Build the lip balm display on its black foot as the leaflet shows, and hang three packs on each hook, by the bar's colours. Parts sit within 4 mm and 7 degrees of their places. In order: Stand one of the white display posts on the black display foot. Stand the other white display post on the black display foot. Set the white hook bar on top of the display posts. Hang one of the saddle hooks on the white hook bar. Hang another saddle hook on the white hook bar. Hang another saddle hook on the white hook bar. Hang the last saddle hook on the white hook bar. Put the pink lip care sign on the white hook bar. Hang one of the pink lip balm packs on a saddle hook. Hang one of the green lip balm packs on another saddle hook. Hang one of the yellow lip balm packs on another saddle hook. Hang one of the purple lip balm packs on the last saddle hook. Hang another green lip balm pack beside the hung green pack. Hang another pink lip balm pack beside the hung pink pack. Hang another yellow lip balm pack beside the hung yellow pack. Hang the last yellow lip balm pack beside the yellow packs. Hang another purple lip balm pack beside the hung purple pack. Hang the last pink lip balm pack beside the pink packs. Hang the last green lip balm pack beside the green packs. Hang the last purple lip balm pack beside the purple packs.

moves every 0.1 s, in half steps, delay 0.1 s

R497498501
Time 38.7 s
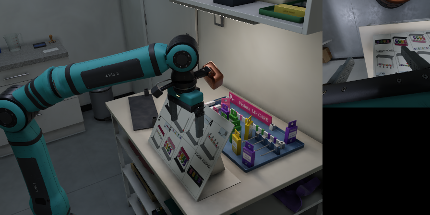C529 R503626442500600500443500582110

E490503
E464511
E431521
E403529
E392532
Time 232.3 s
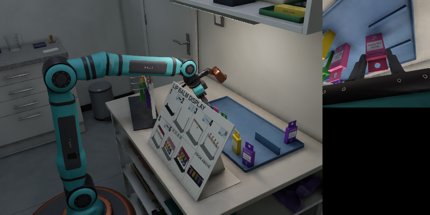C529 R536684578542591507483500599045

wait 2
R498482500
R496466501
R481444507
R461432512
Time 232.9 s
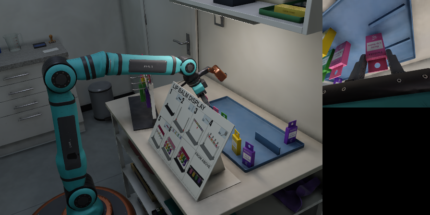C529 R535681578542591507483500599045

R442418520
R426408526
R416402530
R411400533
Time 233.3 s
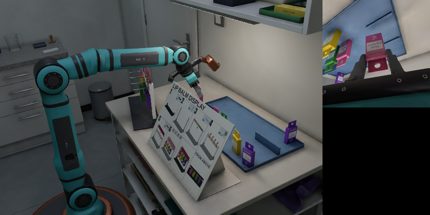C529 R526668581542591507483500598045

R409398535
R407398534
R407396535
R405394534
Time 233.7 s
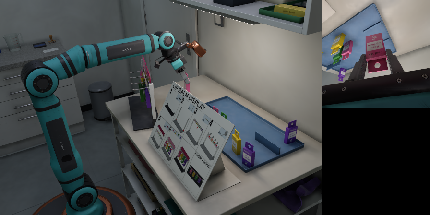C529 R511651587542590507483501599045

R407396534
R405396534
R405396534
R403400534
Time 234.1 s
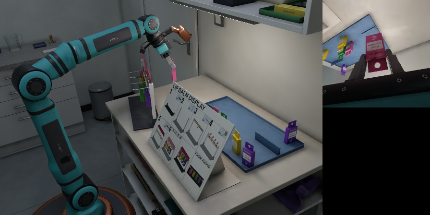C529 R495634593542590507483501599045

R399404533
R393412534
R385424533
R376442533
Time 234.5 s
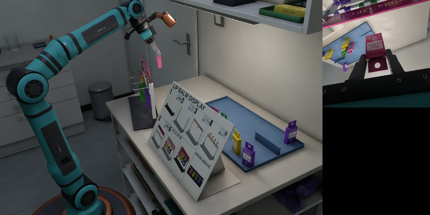C529 R478618599542590507483501599045

R369468530
R365496527
R370528526
R376552527502500502500
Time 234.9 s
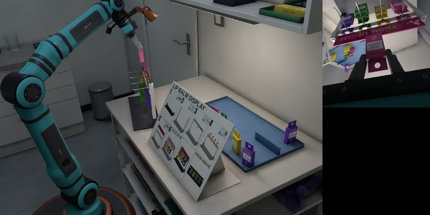C529 R457613604542590507483501599045

R388576535
R403590546
R423602558
R442610567
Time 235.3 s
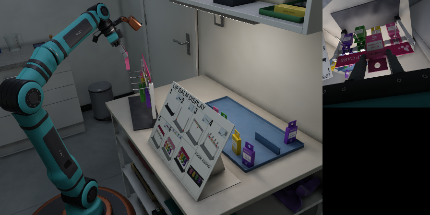C529 R439625610542590507483500599045

R460612570
R472612568
R484608558
R492602547
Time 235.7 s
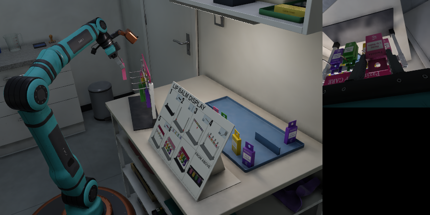C529 R432644622542591507483500599045

R500588533
R507570519
R507542509
hold
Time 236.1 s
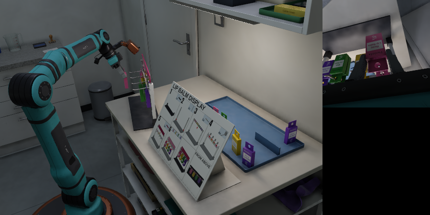C529 R432659628542591507483500599045

R500504498
hold
hold
hold
